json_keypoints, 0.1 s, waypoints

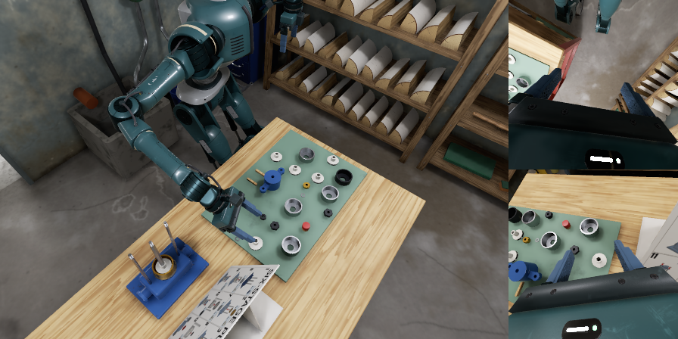R 445 -612 130, 73 14 -67, 19 -98 0, 74. L 271 97 273, 0 0 -100, 0 100 0, 110. Base. Camera 599 -1000 937, -23 56 -79, 91 41 2
{"right": {"points": [357.5, -628.6, 210.3, 435.7, -565.3, 129.7, 453.5, -658.0, 129.4]}, "left": {"points": [271.2, 97.5, 393.1, 271.3, 162.5, 273.1, 271.3, 32.5, 273.1]}, "base": [0.0, 0.0, 0.000]}

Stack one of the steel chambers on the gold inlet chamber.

{"right": {"points": [473.7, -612.4, 180.3, 537.6, -534.8, 99.5, 573.8, -622.1, 99.6]}, "left": {"points": [271.4, 97.6, 392.7, 271.3, 162.6, 272.7, 271.3, 32.6, 272.7]}, "base": [0.1, 0.3, 0.000]}
